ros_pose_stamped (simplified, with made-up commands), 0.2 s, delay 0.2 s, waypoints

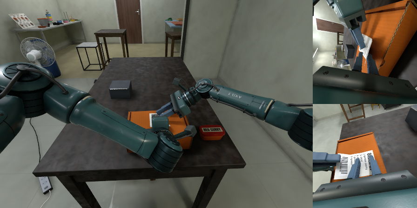R 559 -43 96, -1 82 -57, 100 2 0, 28. L 482 -30 110, 89 2 -46, -46 -2 -89, 14. Base. Head -3 36. Camera 116 -5 469, 81 -4 -58, -6 -100 0
right_pose: {position: {x: 0.5589, y: -0.0434, z: 0.0956}, orientation: {x: -0.621, y: -0.632, z: -0.327, w: 0.330}}
right_gripper: {position: 0.0276}
left_pose: {position: {x: 0.4820, y: -0.0305, z: 0.1100}, orientation: {x: -0.613, y: 0.595, z: -0.365, w: 0.369}}
left_gripper: {position: 0.0142}
base: {forward: 0.0000, left: 0.0000, turn_left: 0.000}
head: {pan: -0.055, tilt: 0.622}

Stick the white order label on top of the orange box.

right_pose: {position: {x: 0.5582, y: -0.0444, z: 0.0913}, orientation: {x: -0.624, y: -0.630, z: -0.322, w: 0.333}}
left_pose: {position: {x: 0.4442, y: -0.0252, z: 0.1359}, orientation: {x: -0.615, y: 0.595, z: -0.364, w: 0.367}}
base: {forward: 0.0006, left: -0.0001, turn_left: 0.000}
head: {pan: -0.055, tilt: 0.625}
